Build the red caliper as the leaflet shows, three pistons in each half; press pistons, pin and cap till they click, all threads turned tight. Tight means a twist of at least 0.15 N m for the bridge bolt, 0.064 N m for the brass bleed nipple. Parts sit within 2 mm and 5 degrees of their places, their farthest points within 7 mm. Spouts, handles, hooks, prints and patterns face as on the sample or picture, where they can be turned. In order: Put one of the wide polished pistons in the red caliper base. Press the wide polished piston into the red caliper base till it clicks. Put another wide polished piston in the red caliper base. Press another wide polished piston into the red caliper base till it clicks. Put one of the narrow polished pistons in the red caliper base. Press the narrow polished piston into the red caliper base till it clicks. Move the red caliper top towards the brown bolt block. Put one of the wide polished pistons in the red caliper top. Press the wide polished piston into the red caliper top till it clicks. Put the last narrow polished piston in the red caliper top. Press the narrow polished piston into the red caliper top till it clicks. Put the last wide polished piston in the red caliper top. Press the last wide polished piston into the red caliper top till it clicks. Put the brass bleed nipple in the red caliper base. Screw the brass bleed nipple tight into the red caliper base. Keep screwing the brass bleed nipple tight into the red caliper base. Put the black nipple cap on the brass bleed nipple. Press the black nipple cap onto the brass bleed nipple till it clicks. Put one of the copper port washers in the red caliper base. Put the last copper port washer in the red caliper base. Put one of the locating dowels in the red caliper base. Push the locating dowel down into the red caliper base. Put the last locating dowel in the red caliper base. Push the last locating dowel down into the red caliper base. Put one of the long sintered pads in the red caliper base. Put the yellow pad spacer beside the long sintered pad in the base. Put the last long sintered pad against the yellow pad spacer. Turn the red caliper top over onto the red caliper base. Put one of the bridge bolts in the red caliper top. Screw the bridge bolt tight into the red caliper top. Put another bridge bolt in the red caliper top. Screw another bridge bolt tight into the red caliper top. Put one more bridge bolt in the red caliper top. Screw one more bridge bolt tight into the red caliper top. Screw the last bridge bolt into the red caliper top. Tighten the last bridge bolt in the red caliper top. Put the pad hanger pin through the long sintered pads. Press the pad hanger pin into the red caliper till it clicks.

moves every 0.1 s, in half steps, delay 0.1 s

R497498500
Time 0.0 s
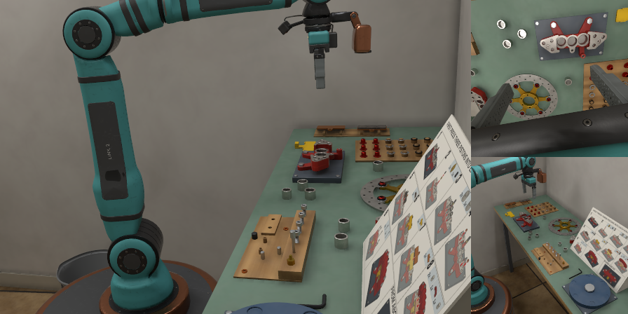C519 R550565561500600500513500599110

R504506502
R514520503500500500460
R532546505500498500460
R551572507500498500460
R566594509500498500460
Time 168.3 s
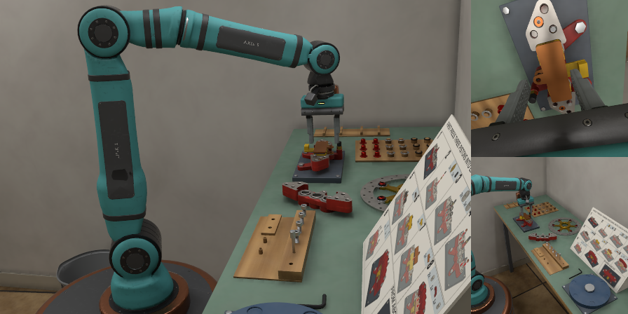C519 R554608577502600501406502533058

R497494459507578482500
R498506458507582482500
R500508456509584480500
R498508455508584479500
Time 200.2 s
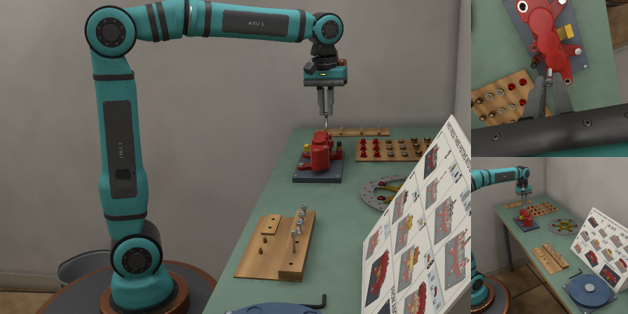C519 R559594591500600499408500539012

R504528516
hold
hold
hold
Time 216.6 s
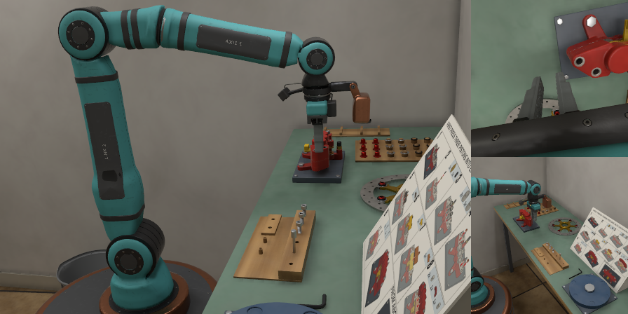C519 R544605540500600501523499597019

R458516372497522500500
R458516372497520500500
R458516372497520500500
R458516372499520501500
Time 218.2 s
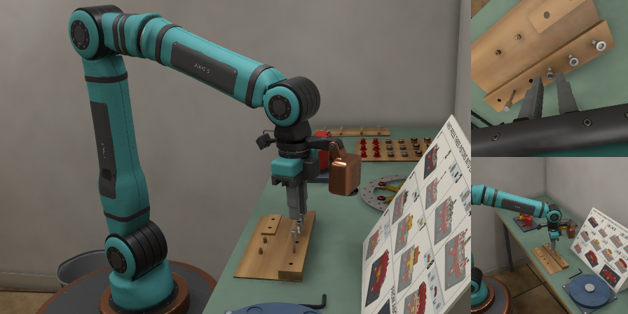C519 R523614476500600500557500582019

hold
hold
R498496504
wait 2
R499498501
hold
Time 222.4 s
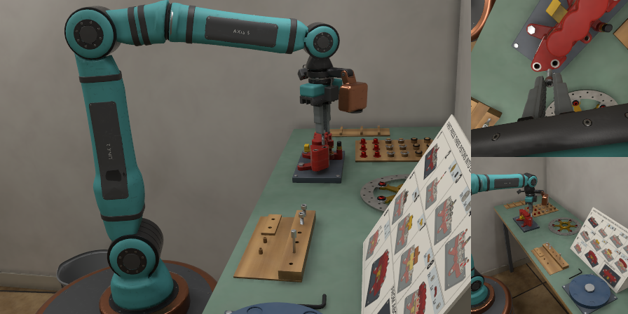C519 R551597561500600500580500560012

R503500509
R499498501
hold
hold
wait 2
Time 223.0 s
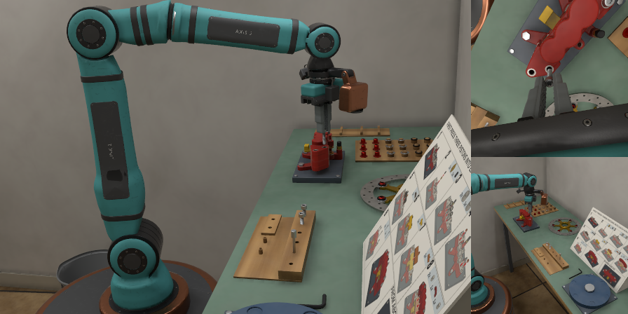C519 R552598563500600501580500560012

R497498497
hold
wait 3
R499502501499500501500
R499508501497500503500
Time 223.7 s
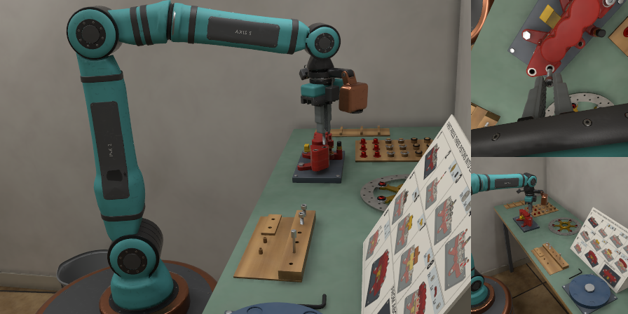C519 R552598562500600500580500560012

R499516501
R500524500
R499530499
R499536499
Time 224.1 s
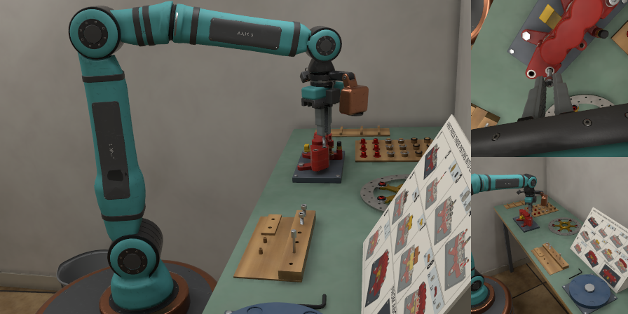C519 R552601562499600499580502560012

R497536500
R497530500
R497518500
hold
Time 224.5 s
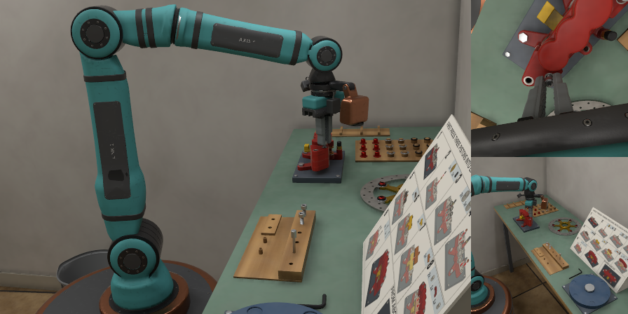C519 R552607562498600499580502560012

hold
hold
R499504499500506500500
R499504499499542499500
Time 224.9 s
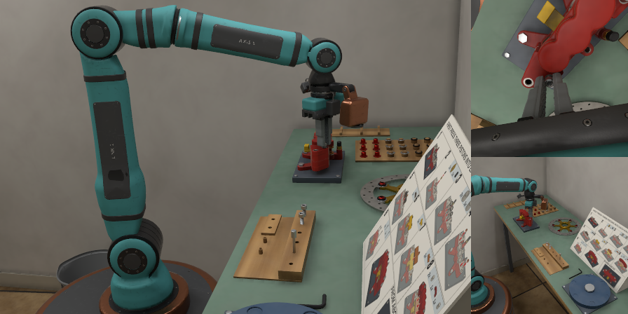C519 R552607562499600499580502559012

R499504499499576499500
R499504499499572499500
R497504500500544500510
R497504500500516500503
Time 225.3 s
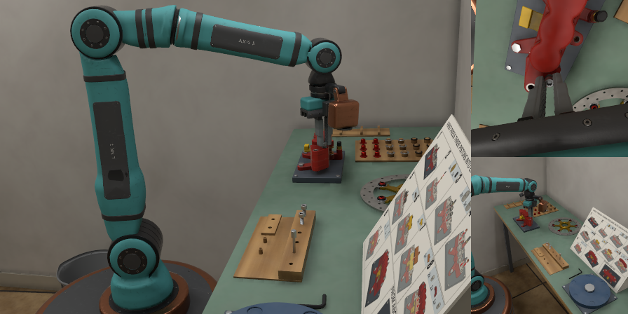C519 R552607562499600499596501527022

hold
R496496504
R496496507500500497500
R494496508
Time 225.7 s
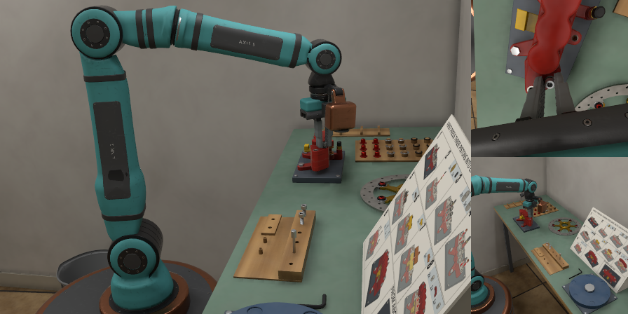C519 R551608563499600499597501526015

R493498501
R495498486
R496498473
R503498475
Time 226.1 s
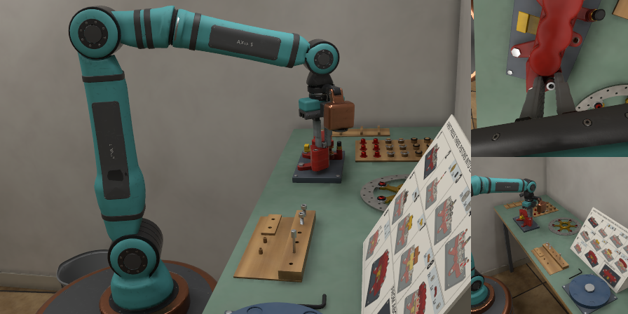C519 R551608562500600500597500526016

R509498486
R508498509
R505498526
R494498525
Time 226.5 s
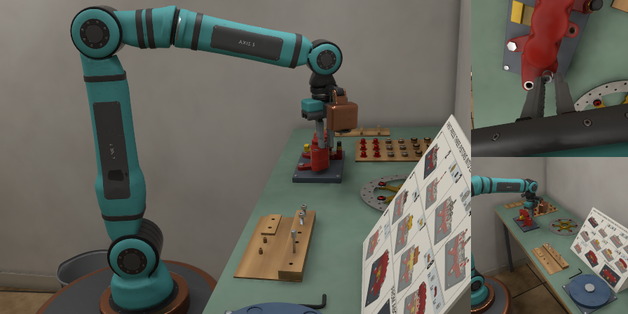C519 R552608561500600499597500526016

R487498512
R487498490501500499500
R491496473
R503496475
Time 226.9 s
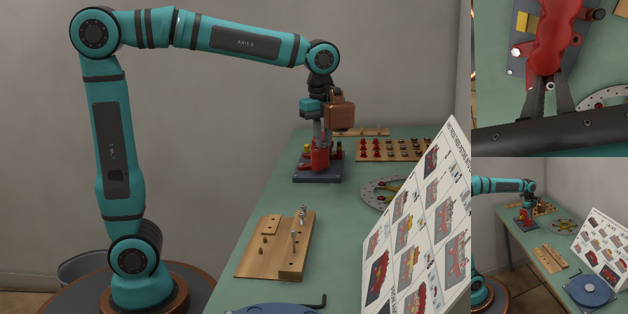C519 R551608562500600500597500526016

R509496486
R507496510
R504498527
R494498525
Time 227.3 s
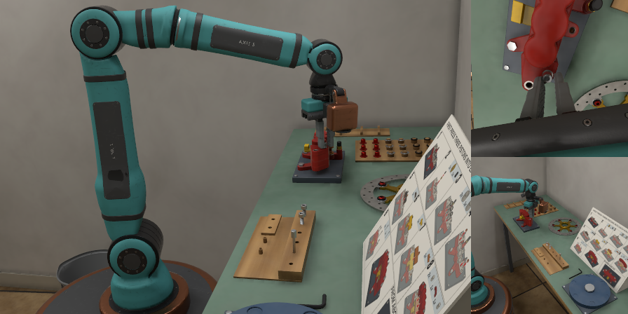C519 R552607561500600500597500526016

R487498512
R489498488
R491498473
R503498475
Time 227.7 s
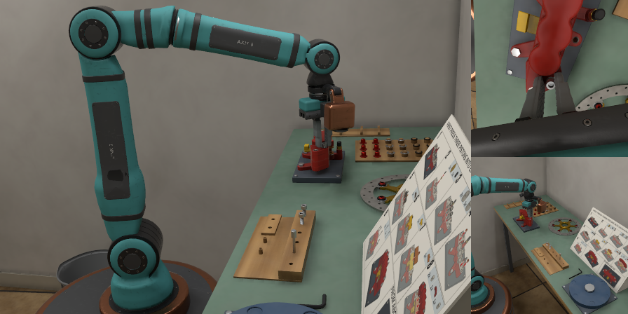C519 R551608562500600500597500526016

R509498489
R507498510
R504498527
R492498524
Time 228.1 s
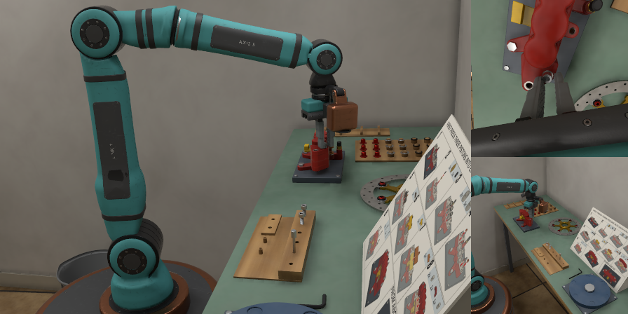C519 R552608562500600500597500526016

R487498512
R489498488
R492498472
R503498475
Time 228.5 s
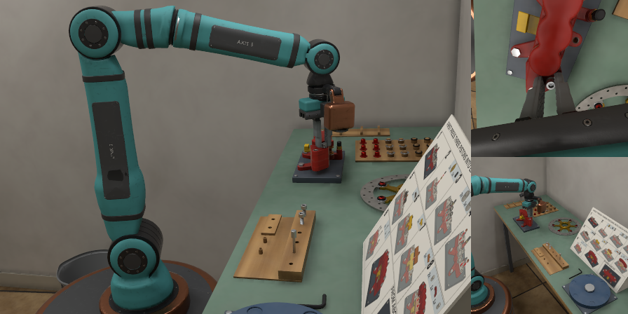C519 R551608562500600500597500526016

R507496487
R507496510
R504498527
R494500525
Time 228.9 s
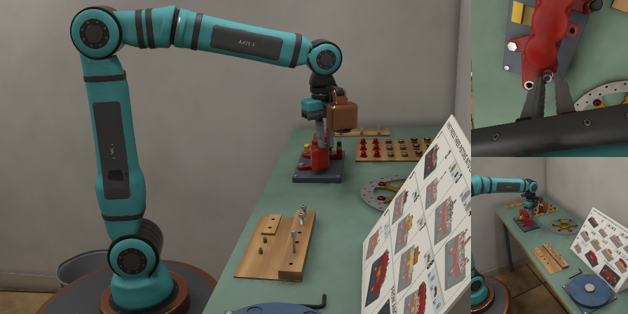C519 R552607562500600500597500526016

R487498512
R489498488
R492498472
R501498475
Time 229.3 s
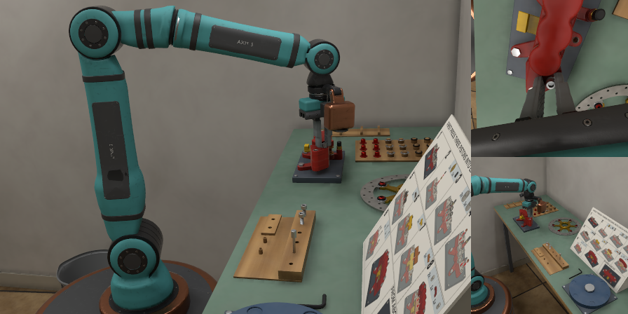C519 R551608562500600500597500526016

R505498485
hold
hold
hold
